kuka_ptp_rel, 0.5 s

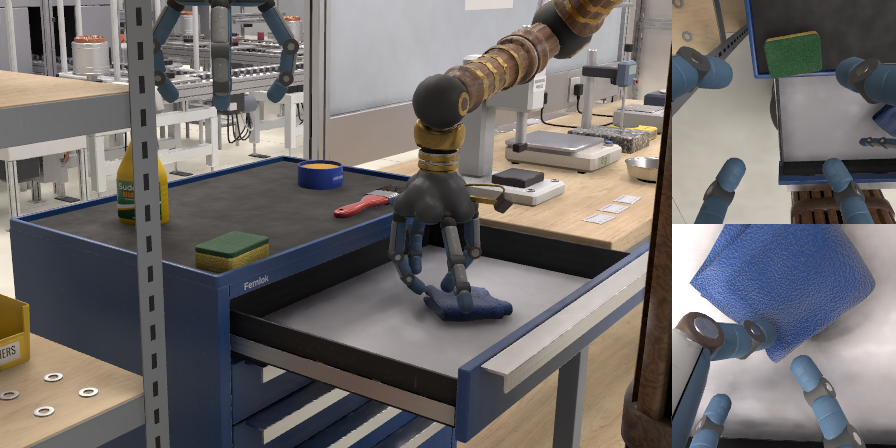R joints 49 67 -127 131 48 -81 44, 378 -122 889, 0 0 -100, 65 76 0, 25, tips 0 -22 179, 145 0 159, 0 22 178, -90 0 179. L joints -68 92 88 128 87 90 -108, 533 178 1205, 0 1 -100, 67 -74 -1, 115, tips 0 67 179, 67 0 179, 0 -67 179, -67 0 179. Torso joints 487. Camera -304 1051 1356, 57 -77 -27, -80 -60 1

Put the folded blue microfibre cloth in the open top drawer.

R: PTP_REL {A1 0.05, A2 -0.35, A3 -0.54, A4 -0.63, A5 -0.55, A6 0.47, A7 -0.20}
R: GRIP(22.4)
R: SET_thumb({thumb_x 0.0, thumb_y 1.5, thumb_z 0.1})
R: SET_middle({middle_x 0.0, middle_y -1.6, middle_z 0.1})
L: PTP_REL {A1 -0.07, A2 0.00, A3 -0.03, A4 0.03, A5 -0.01, A6 0.00, A7 0.03}
L: GRIP(114.6)
